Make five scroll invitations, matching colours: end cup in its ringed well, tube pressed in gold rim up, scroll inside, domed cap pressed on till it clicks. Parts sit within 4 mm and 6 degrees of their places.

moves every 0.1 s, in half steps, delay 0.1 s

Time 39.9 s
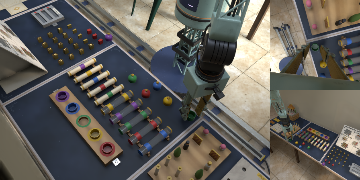C552 R566713387500600500405500468052e576524441

hold
hold
hold
hold
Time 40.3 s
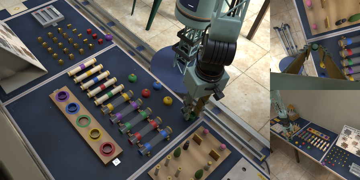C552 R566713387500600500405500468036e576524441

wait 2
R500480500
R496456499
R475438498
R451438496
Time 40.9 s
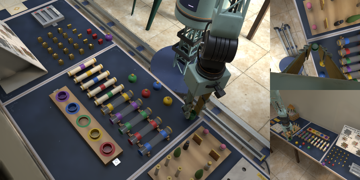C552 R566708387500600499405500468035e576520443

R424452493
R406472491
R398490490
R398496490
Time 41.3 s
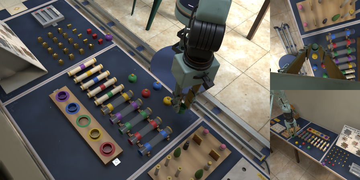C552 R551698386501600500405501468035e567515449

R396500490
R396502490
R398502490
R398502490
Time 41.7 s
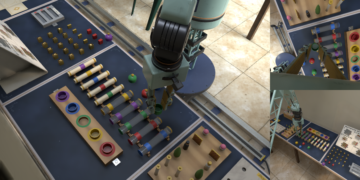C552 R528697383502600501405502467035e552520450

R398502490
R398502490
R398500490
R398500490
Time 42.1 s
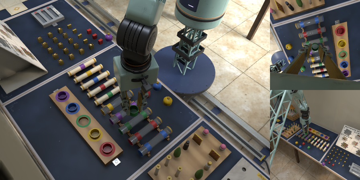C552 R505697381502600501405502467035e539526452

R398502490
R398502490
R398506490
R402510490
